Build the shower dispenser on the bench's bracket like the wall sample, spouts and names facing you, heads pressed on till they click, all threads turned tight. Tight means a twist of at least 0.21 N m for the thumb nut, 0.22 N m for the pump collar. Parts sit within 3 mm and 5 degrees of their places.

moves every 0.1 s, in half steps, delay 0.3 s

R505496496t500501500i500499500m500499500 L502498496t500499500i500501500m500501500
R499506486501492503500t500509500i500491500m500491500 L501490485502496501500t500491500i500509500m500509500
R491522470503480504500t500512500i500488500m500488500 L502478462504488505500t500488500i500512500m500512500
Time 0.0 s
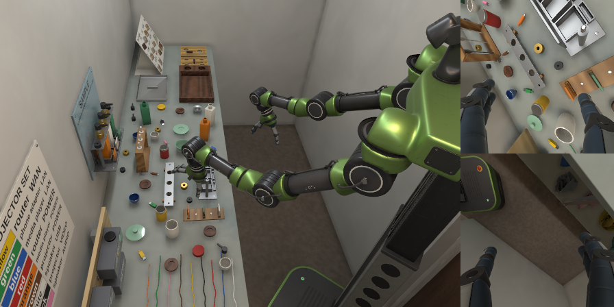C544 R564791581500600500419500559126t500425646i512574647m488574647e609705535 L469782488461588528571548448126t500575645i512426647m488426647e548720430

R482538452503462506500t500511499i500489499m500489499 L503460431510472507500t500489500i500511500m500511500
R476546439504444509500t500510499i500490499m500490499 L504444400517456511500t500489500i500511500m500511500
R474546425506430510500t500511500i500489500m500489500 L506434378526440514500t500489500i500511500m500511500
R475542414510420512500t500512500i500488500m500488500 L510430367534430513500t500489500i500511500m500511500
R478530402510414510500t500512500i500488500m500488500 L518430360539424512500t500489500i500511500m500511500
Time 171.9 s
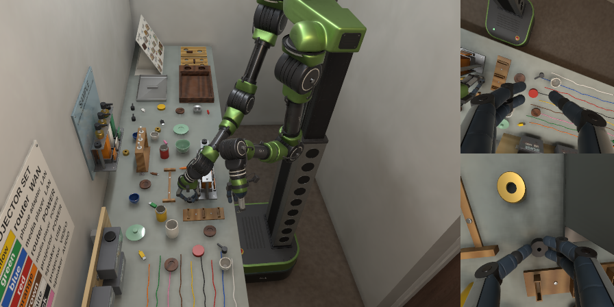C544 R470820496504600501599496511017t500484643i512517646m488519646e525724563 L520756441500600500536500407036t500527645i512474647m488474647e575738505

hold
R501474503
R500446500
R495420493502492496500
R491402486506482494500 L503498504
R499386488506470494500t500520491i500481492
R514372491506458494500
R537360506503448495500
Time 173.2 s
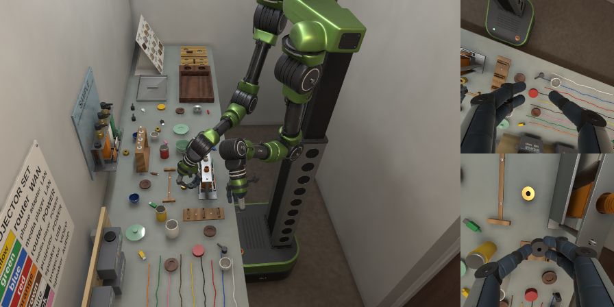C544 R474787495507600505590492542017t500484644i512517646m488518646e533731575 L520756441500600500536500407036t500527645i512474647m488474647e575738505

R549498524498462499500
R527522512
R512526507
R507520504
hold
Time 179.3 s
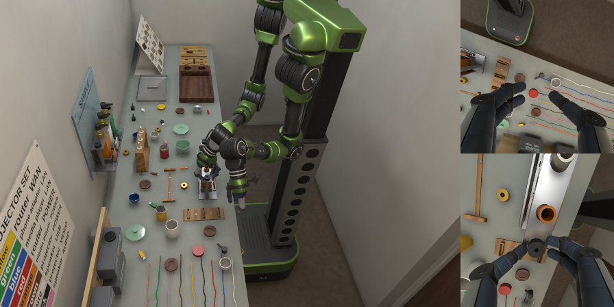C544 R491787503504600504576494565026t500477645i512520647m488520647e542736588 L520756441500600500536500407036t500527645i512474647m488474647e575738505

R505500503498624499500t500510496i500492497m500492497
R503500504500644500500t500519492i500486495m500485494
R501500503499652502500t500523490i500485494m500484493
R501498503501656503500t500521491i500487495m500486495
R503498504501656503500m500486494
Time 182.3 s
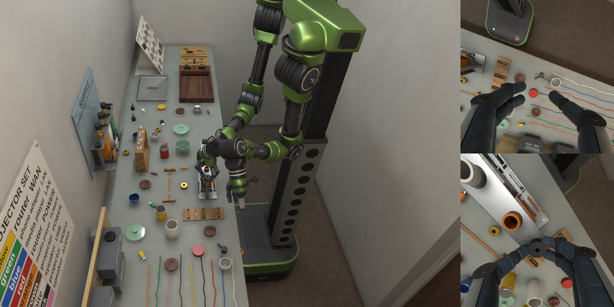C544 R491787503504600496579495438017t500481644i512515645m488515645e537731572 L520756441500600500536500407036t500527645i512474647m488474647e575738505

hold
hold
Rt500520491i500486495m500485494
R503496504500492500500t500507498i500495499m500495499
R503496504500452500500t500499500i500501500m500501500
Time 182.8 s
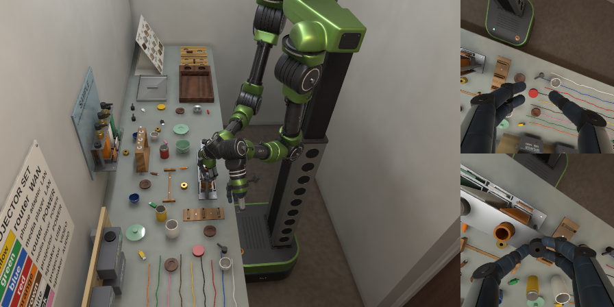C544 R491787503502600497566496425017t500481644i512515645m488515645e536730570 L520756441500600500536500407036t500527645i512474647m488474647e575738505

R501496503500408500500t500498500i500502500m500502500
R501498503500372500500t500497500i500503500m500503500
R501498503500354500500m500502500
R501498503499346502500
R499498502499344502500
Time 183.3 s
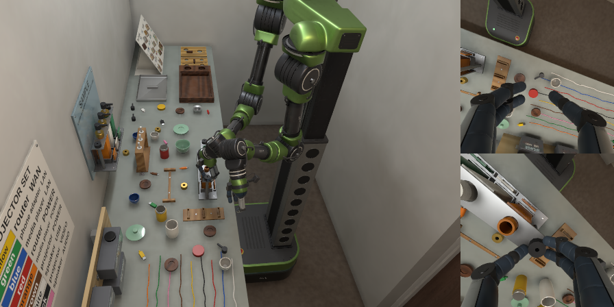C544 R491787503505600498589495454023t500478644i512518646m488518646e538732575 L520756441500600500536500407036t500527645i512474647m488474647e575738505

R500498500498344504500
R500496500498352504500t500498501i500498501m500497501
R500496500495392504500t500502500i500499500m500498500
R499496502496446503500t500513496i500491497m500491497
R501500503497522501500t500526489i500482492m500482492
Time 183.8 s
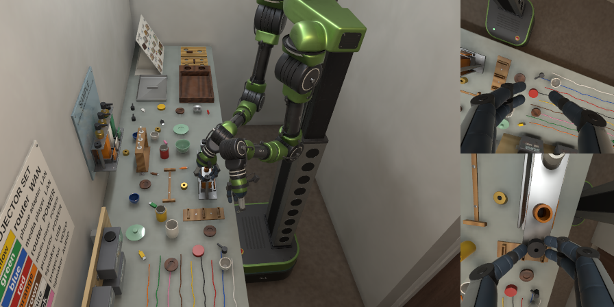C544 R491787503505600504584494554026t500476645i512519646m488519646e542736587 L520756441500600500536500407036t500527645i512474647m488474647e575738505

R503500504497584501500t500526488i500480492m500480491
R503500504499626502500t500527487i500480492m500479491
R503498504499648502500t500528486i500479491m500478490
R503498504499658502500i500480491
R503498504501662503500
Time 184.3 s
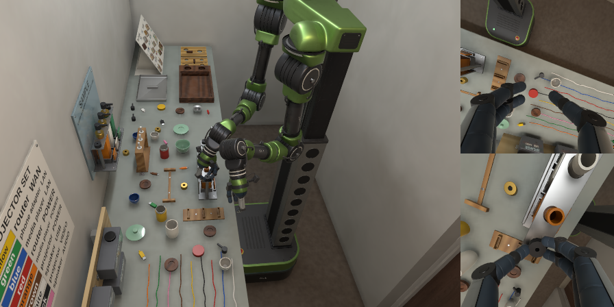C544 R491787502505600502593495537017t500480644i512515645m488514645e542736587 L520756441500600500536500407036t500527645i512474647m488474647e575738505

R503498504501662503500
R503498504503654504500t500522490i500485494m500484493
R502498505504612502500t500508497i500495498m500494498
R502496505504558502500t500499500i500501500m500501500
R502498505502482501500t500498500i500502500m500502500
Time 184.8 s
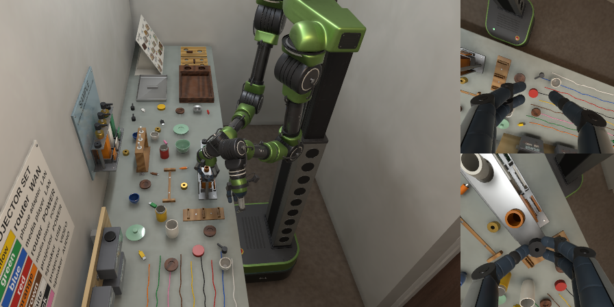C544 R491787502504600496583494445017t500480644i512514645m488514645e538732574 L520756441500600500536500407036t500527645i512474647m488474647e575738505

R501498503502418501500t500498500i500502500m500502500
R501498503500374500500
R500498504500354500500
R499498502499346502500
R499498502499342502500
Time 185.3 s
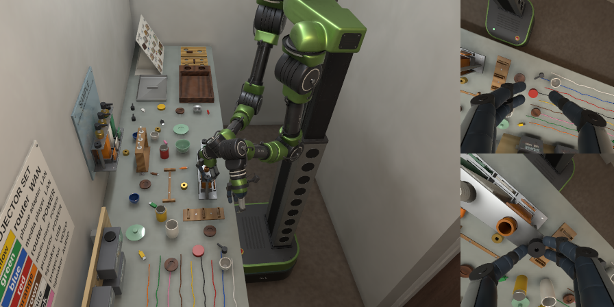C544 R491787502505600498588495453024t500477644i512517645m488517646e538732575 L520756441500600500536500407036t500527645i512474647m488474647e575738505

R500496500498342504500
R500496500498350504500t500496502i500499502m500498501
R500496500495392504500t500503500i500498500m500497500
R499498502495446504500t500517495i500488496m500488496
R501500503496522503500t500530487i500479491m500479491
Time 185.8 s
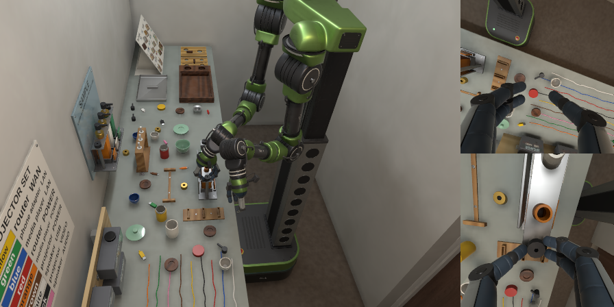C544 R491787503505600504579494561025t500475645i512518646m488517646e542736587 L520756441500600500536500407036t500527645i512474647m488474647e575738505

R501500503500584500500t500528486i500478490m500477490
R502498505500626500500t500528486i500477490m500476489
R502498505500648500500m500478490
R502498505499658502500t500527487i500478490
R502498505501662503500
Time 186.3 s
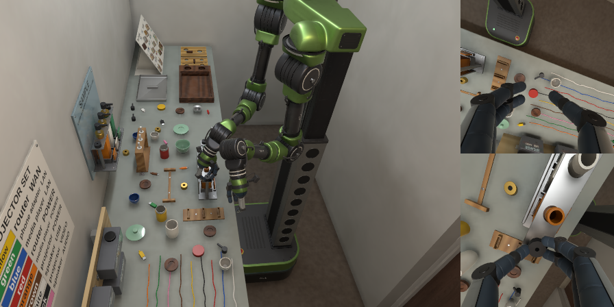C544 R491787502505600502593494536017t500480643i512515645m488514645e542736586 L520756441500600500536500407036t500527645i512474647m488474647e575738505

R503498504501662503500t500526488i500479491m500479491
R503498504503654504500t500520492i500484494m500484494
R502498505503612504500t500507498i500494498m500494498
R502496505504558502500t500499500i500501500m500501500
R502498505504482502500t500498500i500502500m500502500
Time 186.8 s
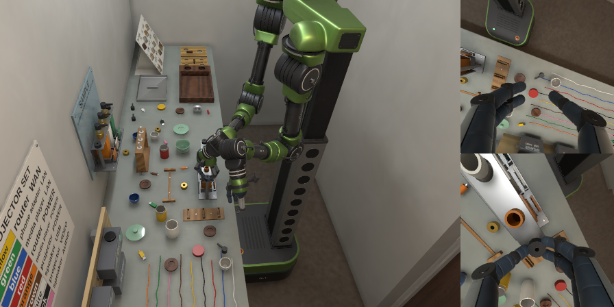C544 R491787502505600496583494445017t500480644i512515645m488514646e538732574 L520756441500600500536500407036t500527645i512474647m488474647e575738505

R500498504502418501500t500497500i500503500m500502500
R500498504500374500500
R500498504500352500500
R501496503501344503500t500500499
R499498502501342503500t500501499m500500499
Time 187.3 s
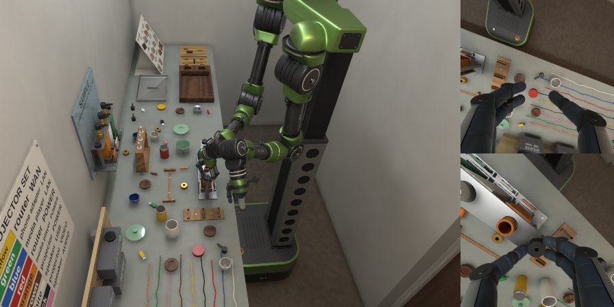C544 R491787503505600498592495462025t500476644i512518646m488517646e538732575 L520756441500600500536500407036t500527645i512474647m488474647e575738505

R500496500498342504500t500502500
R498496499496350503500t500496502i500498501m500499501
R498496499496392503500t500502501i500497500m500497500
R500496500496446503500t500515495i500488496m500487496
R501498503496520503500t500529487i500478490m500478490
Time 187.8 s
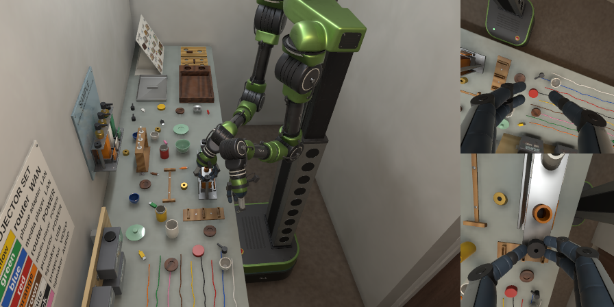C544 R491787503505600504584493554025t500476644i512518646m488517646e542736587 L520756441500600500536500407036t500527645i512474647m488474647e575738505

R503500504497584501500t500528486i500478490m500476489
R503498504497626501500t500528486i500478490m500476489
R503498504499648502500
R501498503499656502500
R501498503501660503500
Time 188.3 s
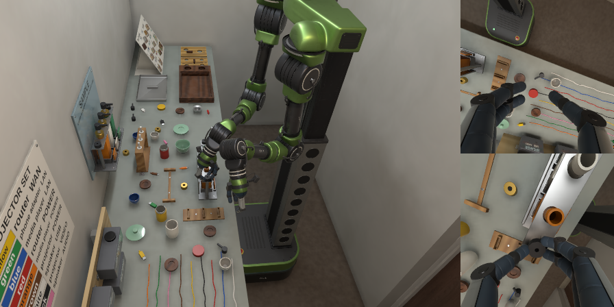C544 R491787503505600502589495545017t500480643i512514645m488514645e542736587 L520756441500600500536500407036t500527645i512474647m488474647e575738505

R501498503501660503500
R501498503503652504500
R501498503504612502500
R501496503504566502500
hold
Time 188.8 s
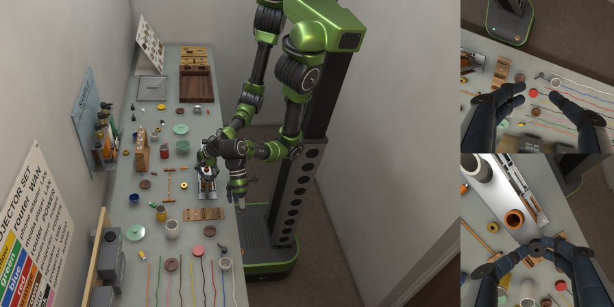C544 R491787502504600496583494445017t500480643i512514645m488514645e538732574 L520756441500600500536500407036t500527645i512474647m488474647e575738505

hold
Rt500527487
hold
Rt500521491i500484493m500482492
R502498505t500507498i500494498m500494498
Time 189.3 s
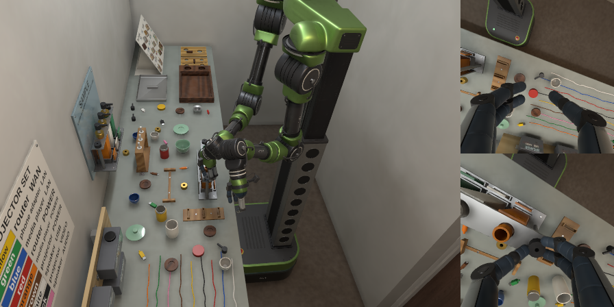C544 R491787502502600497564496423017t500480643i512514645m488514646e536730570 L520756441500600500536500407036t500527645i512474647m488474647e575738505

R500498504500490500500t500499500i500501500m500501500
R500498504500452500500t500498500i500502500m500502500
R500498504500406500500t500497500i500502500m500502500
R501498503500370500500t500498500
R501498503500352500500
R501498503499344502500t500501499i500499499
R501498503498340504500t500503500i500504500m500504500
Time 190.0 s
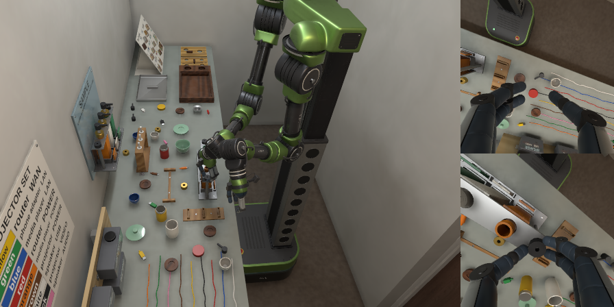C544 R491787502504600498583495445024t500477644i512518646m488517646e538732575 L520756441500600500536500407036t500527645i512474647m488474647e575738505

R499498502498340504500t500501501m500505500
R500496500496348503500t500495502i500498501m500498500
R501496498496390503500t500502500i500496500m500495499
R501496498496446503500t500516494i500487496m500485495
R502498501496522503500t500529487i500479491m500478491
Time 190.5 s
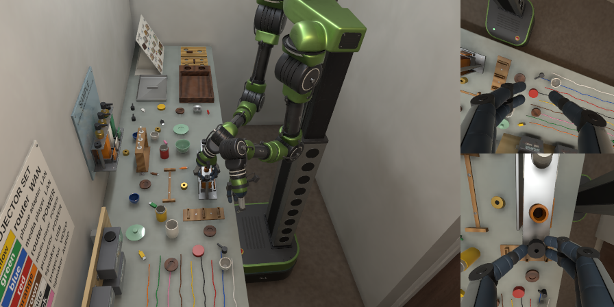C544 R491787503505600504589494546027t500477644i512520646m488521646e542736587 L520756441500600500536500407036t500527645i512474647m488474647e575738505

R503500504497584501500t500528486i500478490m500477490
R503498504497628501500t500527487m500477490
R503498504499650502500
R501498503499658502500
R501498503501662503500
